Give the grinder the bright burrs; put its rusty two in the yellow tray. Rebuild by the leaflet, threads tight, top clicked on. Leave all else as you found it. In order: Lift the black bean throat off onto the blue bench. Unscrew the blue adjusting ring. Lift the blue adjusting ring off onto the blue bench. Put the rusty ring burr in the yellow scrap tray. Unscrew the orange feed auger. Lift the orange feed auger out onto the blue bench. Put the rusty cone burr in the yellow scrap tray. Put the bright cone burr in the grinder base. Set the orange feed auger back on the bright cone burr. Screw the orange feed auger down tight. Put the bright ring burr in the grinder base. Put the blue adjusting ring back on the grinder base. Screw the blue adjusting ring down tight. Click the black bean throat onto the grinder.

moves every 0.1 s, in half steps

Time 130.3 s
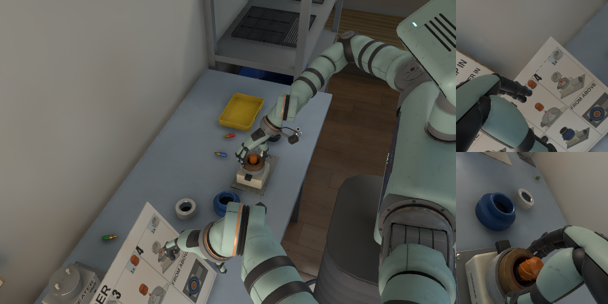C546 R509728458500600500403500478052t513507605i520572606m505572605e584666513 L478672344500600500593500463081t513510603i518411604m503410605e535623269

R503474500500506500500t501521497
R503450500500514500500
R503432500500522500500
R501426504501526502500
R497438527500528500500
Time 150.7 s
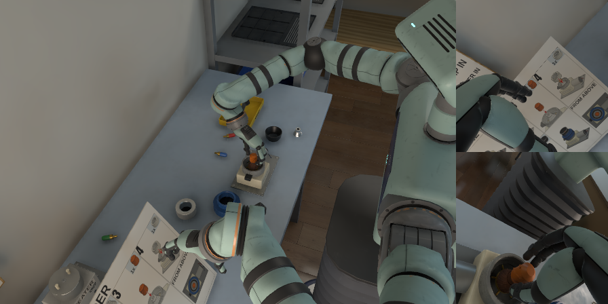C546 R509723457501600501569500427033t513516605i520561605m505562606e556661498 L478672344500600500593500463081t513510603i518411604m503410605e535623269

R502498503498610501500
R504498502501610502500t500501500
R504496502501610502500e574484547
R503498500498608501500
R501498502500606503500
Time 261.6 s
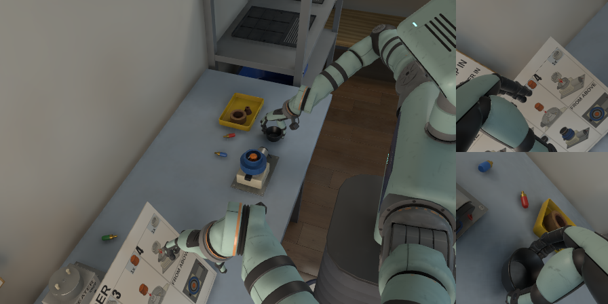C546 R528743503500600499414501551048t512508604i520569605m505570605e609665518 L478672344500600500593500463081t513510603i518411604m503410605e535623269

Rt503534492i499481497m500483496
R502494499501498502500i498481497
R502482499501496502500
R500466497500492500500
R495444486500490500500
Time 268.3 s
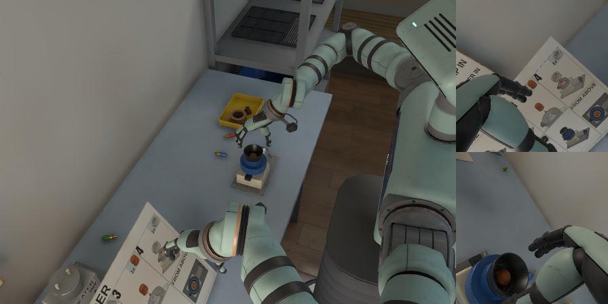C546 R510709460499600500400499504070t513498605i520581606m505581606e582661514 L478672344500600500593500463081t513510603i518411604m503410605e535623269

R531450546
R543462563
R547470565
R544476560
R533482548
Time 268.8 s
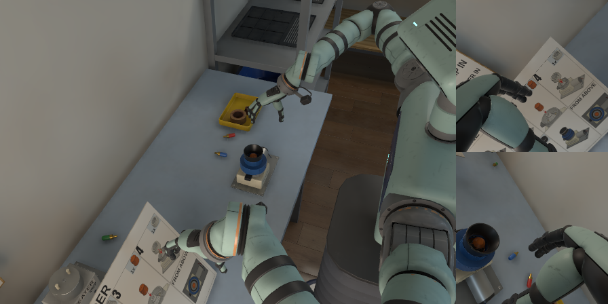C546 R519701474499600500400499504070t513498605i520581606m505581606e601647519 L478671344500600500593500463081t513510603i518411604m503410605e535623269

R522486534
R512492516
hold
R502498499
hold
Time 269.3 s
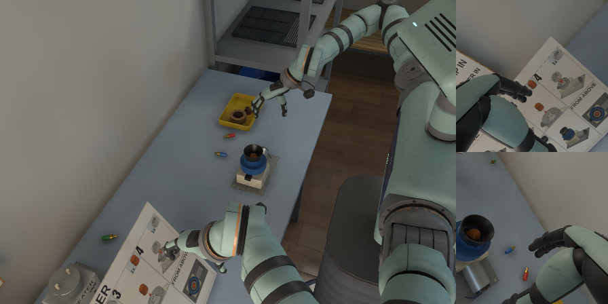C546 R522699479500600500400500504070t513498605i520581606m505581606e606644520 L478672344500600500593500464081t513510603i518411604m503410605e535622270

hold
hold
hold
hold
hold
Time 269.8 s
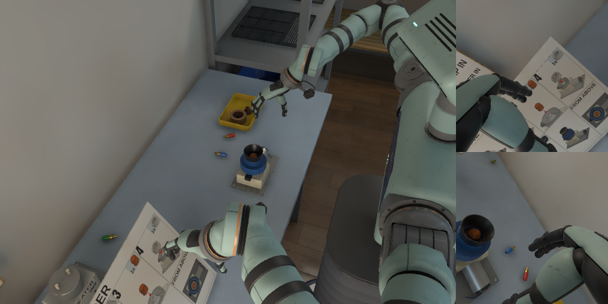C546 R522699479500600500400500504070t513498605i520581606m505581606e606644520 L478672344500600500593500463081t513510603i518411604m503410605e535622270

hold
hold
hold
hold
hold
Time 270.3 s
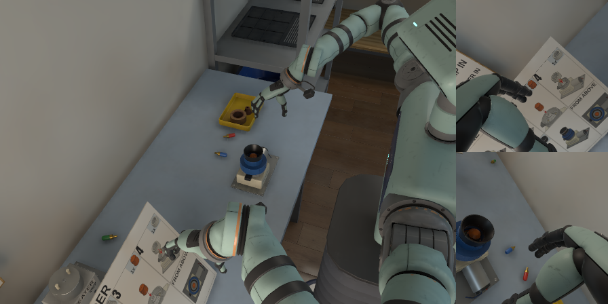C546 R522699479500600500400500504070t513498605i520581606m505581606e606644520 L478672344500600500593500463081t513510603i518411604m503410605e535622270

done
